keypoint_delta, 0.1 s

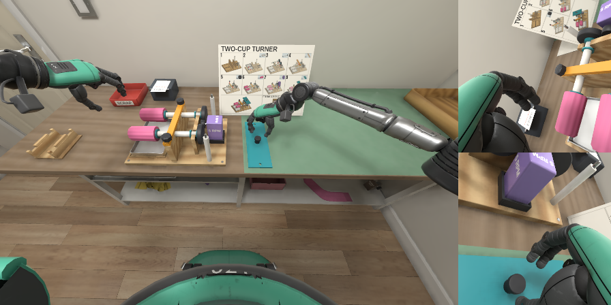R 121 427 446, 1 100 1, -86 0 51, 44, tips 15 18 125, 24 76 126, 6 77 126, -10 40 66, -22 39 60. L -350 252 400, -7 91 41, -69 25 -68, 63, tips 15 -8 124, 23 -85 125, 6 -86 125, -10 -41 66, -22 -39 59. Base. Head 0 46. Camera 494, 0 78 62, 100 0 0

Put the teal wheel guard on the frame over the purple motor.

R501508500496501503504501498t500503500i500497500m500497500l500500500 L500500500498501497504499503t500501500m500500500r500500499l500500500 B500500500
